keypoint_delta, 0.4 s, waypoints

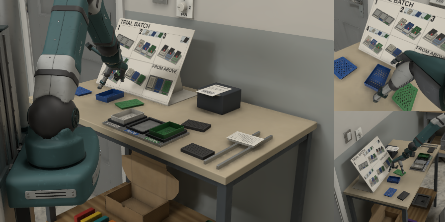R -209 509 1656, -35 90 27, 62 0 78, 72, tips 16 -13 123, 15 106 124, 6 43 74. Base. Camera 581, 0 35 94, 100 0 0

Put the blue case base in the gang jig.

R490502528495498501500495509t500500500i501500500m500500499 B500500500
